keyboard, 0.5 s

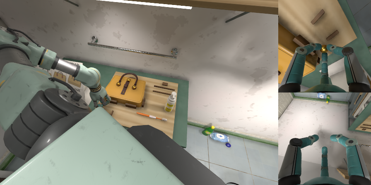R 527 270 62, 31 79 53, -76 -13 63, 38, tips 0 -27 147, 23 13 146, -23 13 146. L -229 648 402, 0 100 0, -44 0 -90, 18, tips 0 15 146, 16 -9 146, -15 -9 146. Base. Head 42 53. Camera 695, 0 80 60, 100 0 0

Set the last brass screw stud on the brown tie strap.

L> d73 r59 w37 q43 x15
